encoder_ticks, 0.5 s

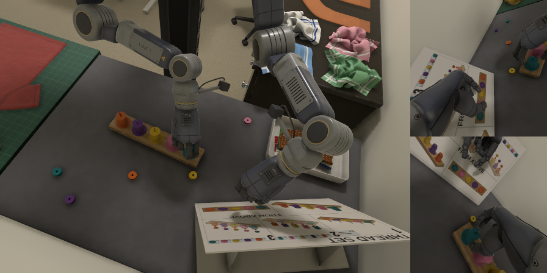R joints -18 35 -53 65 -6 -66 60, 477 142 70, 3 1 -100, 98 21 3, 43, tips 15 18 125, 24 76 126, 6 76 125, -10 40 66, -21 40 59. L joints 27 50 -13 47 41 -87 -65, 599 307 147, -11 2 -99, -64 76 8, 14, tips 15 -26 125, 15 -67 125, 6 -43 74, -10 -40 66, -21 -39 59. Torso joints 717. Base. Camera 819 173 740, -50 1 -87, -14 99 9
1839,2445,1450,2792,1977,1295,2731,43,15,18,125,24,76,126,6,76,125,-10,40,66,-21,40,59,2353,2621,1903,2580,2513,1064,1306,14,15,-26,125,15,-67,125,6,-43,74,-10,-40,66,-21,-39,59,717,0,0,2048

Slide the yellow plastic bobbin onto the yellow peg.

1890,2477,1434,2843,2068,1302,2590,43,15,18,125,24,77,126,6,76,125,-10,40,65,-22,40,58,2353,2621,1903,2579,2513,1064,1306,14,15,-27,125,15,-67,125,6,-43,74,-10,-40,66,-21,-39,59,717,0,0,2048
